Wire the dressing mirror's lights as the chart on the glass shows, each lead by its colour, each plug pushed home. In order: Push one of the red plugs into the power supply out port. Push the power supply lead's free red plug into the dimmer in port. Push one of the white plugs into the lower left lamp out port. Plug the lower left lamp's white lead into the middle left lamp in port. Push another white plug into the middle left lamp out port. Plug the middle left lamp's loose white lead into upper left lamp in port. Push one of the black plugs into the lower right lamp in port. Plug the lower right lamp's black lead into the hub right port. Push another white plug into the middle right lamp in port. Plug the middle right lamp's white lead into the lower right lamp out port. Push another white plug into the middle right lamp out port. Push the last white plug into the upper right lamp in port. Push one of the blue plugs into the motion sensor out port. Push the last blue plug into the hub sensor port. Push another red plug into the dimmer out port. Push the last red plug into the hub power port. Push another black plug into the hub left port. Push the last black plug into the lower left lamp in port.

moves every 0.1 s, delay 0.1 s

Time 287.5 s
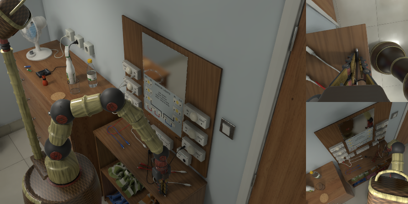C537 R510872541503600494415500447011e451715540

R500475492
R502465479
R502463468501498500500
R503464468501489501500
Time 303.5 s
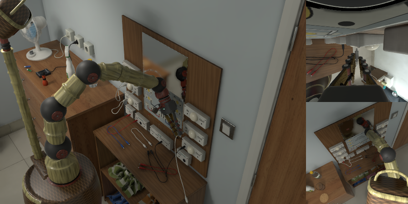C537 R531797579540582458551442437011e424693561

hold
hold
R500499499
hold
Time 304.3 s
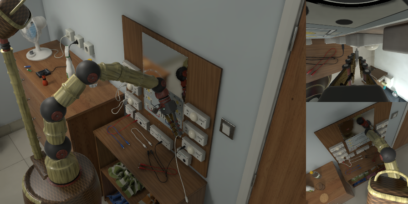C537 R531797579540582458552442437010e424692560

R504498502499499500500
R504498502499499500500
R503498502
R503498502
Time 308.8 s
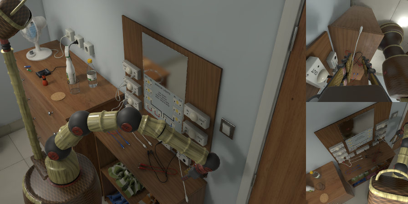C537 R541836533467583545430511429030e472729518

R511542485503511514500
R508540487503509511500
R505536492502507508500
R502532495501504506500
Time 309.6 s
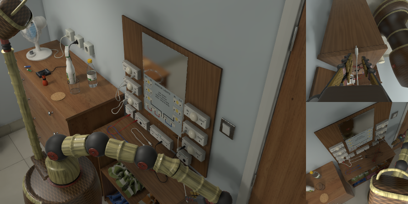C537 R548866525456569558417493445030e487771508

hold
hold
hold
R498497501
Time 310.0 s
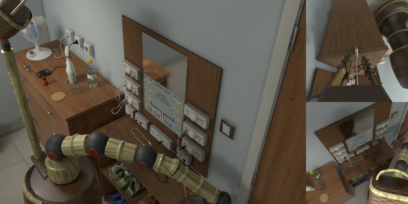C537 R547867525456569558417493445030e487771508

R497497502
hold
hold
hold
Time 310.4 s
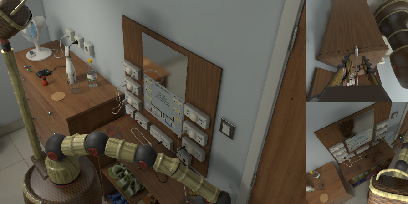C537 R547867526456569558417493445030e487770508

R497502503501500500492
R495506506503500501500
R493509509
R492509509
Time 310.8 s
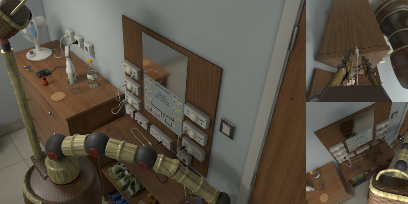C537 R546869527456567559417494445027e487772508

R493506508
R494504505
Re498510502
hold
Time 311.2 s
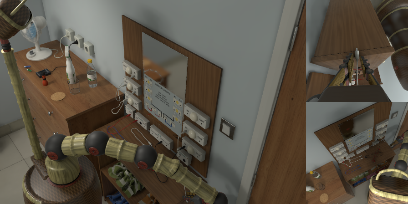C537 R544872530456567559417494445022e487772510

hold
R498498501500501500478
hold
hold
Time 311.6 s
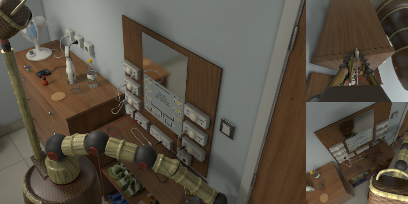C537 R544872530456567560416494446022e486773510

hold
hold
hold
hold
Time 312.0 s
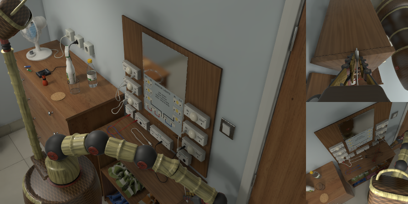C537 R544872531456567560416494446012e486772510

hold
hold
hold
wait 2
R499488500
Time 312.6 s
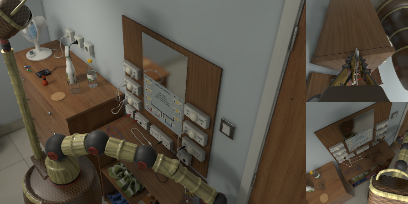C537 R544872530456567560416494446011e486772510

R500476499500499499500
R500461499501498498500
R500453500503497497500
R500453501508491491500
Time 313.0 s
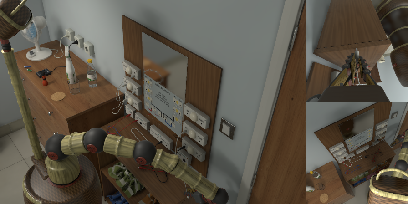C537 R545861530456567560417496444011e485765510

R499459504514485485500
R498466506518481482500
R499471508519480479500
R498475510520480477500
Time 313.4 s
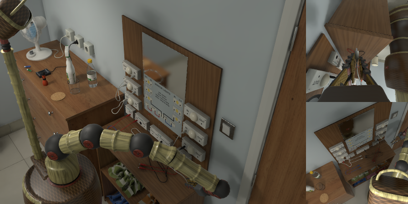C537 R545845532458564564435527429011e483754510

R497476512520480476500
R496478514520480476500
R497480516519481475500
R498483517519481475500
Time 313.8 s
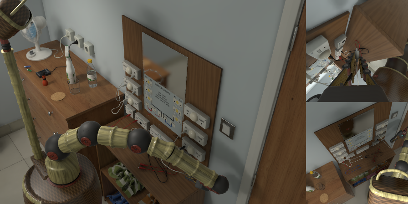C537 R544836538460560569474565429010e480749511

R499485518519481474500
R500488519518483475500
R501489519516485478500
R504491521512489483500
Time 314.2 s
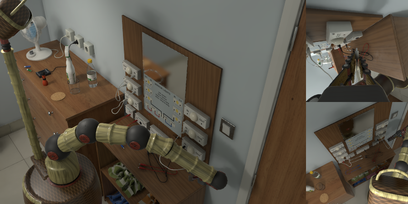C537 R545831545462555574519583448010e479746513

R507493522508493489500
R508496518504497494500
R508497513
R504497506
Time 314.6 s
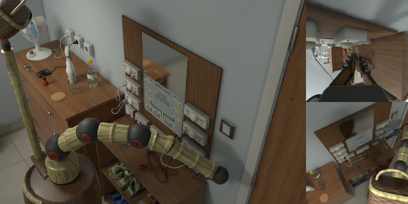C537 R548829554463553576536584459010e480747517

R500497502
hold
hold
Re502514500
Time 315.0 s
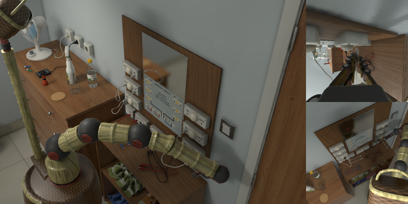C537 R549829555463553576536584459010e481748518

R501499501
R503498501500499500500
R502498502
R501499502
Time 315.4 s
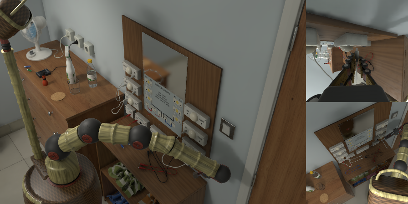C537 R551829555462553576536584459010e481750518

R501498503
R502497503
R502498503
R502498504
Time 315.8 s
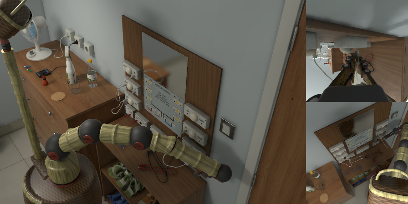C537 R552829556462553576536584459010e482752518

R502498504
R502498504
R501498504500501499500
hold
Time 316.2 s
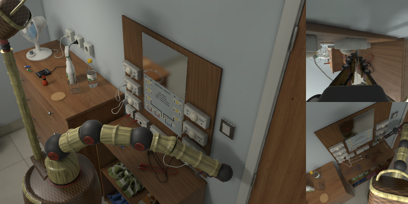C537 R553829556462553576536584459010e483753519

hold
R501498503
hold
R502498505
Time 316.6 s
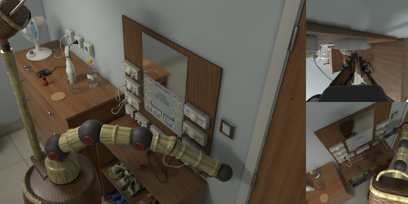C537 R553829557462553576536584459010e483753519

R504498506
R505498507
hold
R502498505
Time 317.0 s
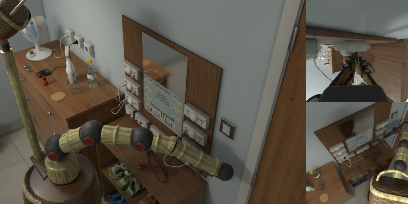C537 R554829557462553576536584459011e484754519

hold
hold
R500498502
R499498500500500500500
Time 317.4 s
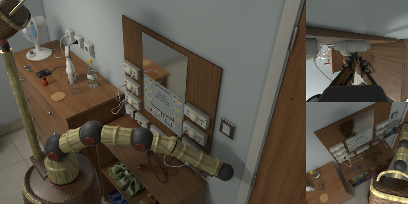C537 R554829557462553576536584459010e484754519

R498498499
R497498499500500500513
hold
hold
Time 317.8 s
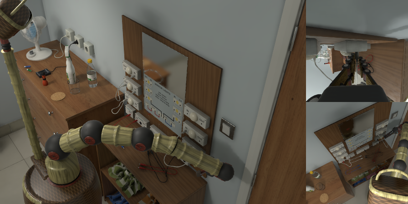C537 R554829557461553575536584459010e484754519

hold
hold
hold
hold
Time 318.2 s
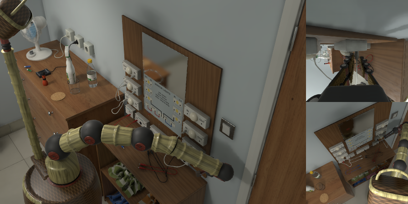C537 R553829557462553576536584459022e483753519

hold
R498497499
R497490489
R494482479499500500506
R480474473498501500500
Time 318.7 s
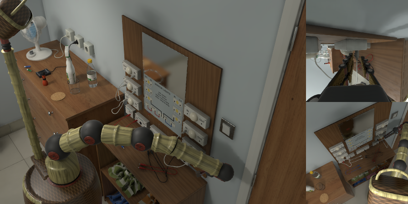C537 R553828555461553575536584459024e483753518

R464470473497502501500
R454471480494504502500
R450476488490505504500
R449481496487507506500
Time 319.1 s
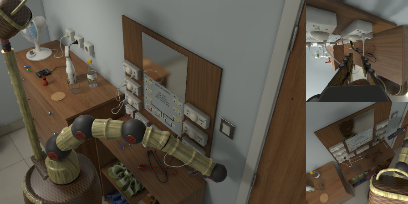C537 R541817545464556574533582454028e472734514

R448484500484509507500
R448488504481511508500
R449490508480513508500
R452495514479515508500
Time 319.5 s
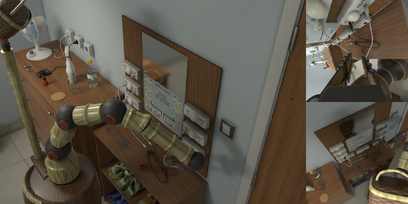C537 R519811544469568566517572433030e452711519

R456499520478517507500
R461505526479519506500
R465509531480519505500
R471513535481519504500
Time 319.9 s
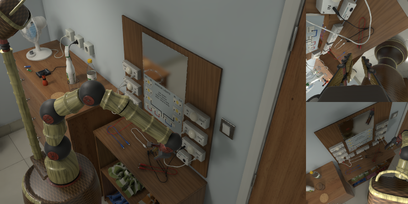C537 R500812553476584550490549413030e431695529

R476515538482520503500
R480518541483520501500
R483520543485519500500
R485522545486518499500
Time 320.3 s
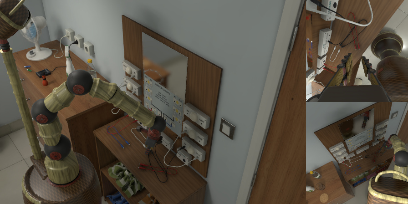C537 R490819569485594531462523410030e419690539

R487523546487518499500
R489524547489518498500
R491525547490517497500
R492526547491516496500
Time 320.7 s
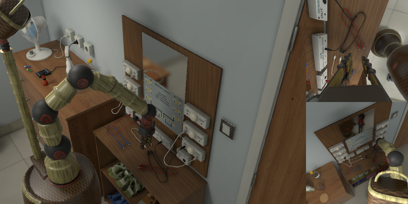C537 R485830589493599514439507421030e419691550

R493527548492515496500
R494528548493513497500
R495530548494511497500
R496532547495510497500
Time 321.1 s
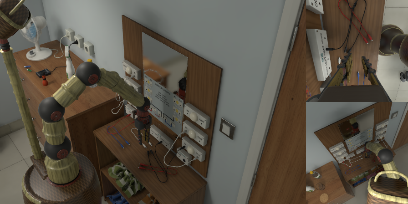C537 R482842610499600501424500435030e424698567

R497532544497508497500
R498531536499505498500
R498528526500502499500
R499523516
